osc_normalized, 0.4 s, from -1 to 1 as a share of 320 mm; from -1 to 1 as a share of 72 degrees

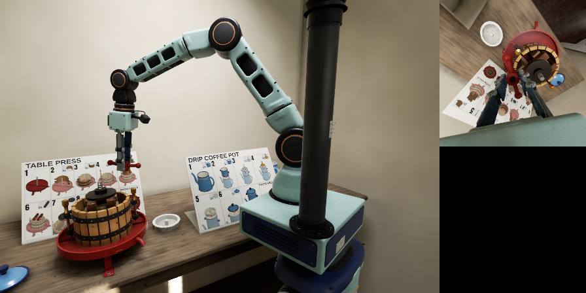R 523 297 279, 11 6 -99, -69 72 -3, 31. Base. Camera -274 579 481, 72 -67 -19, -68 -73 -1

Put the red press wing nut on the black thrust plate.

[-0.056, 0.232, 0.006, -0.052, 0.056, 0.241, 1.00, 0.000, 0.000, 0.000]
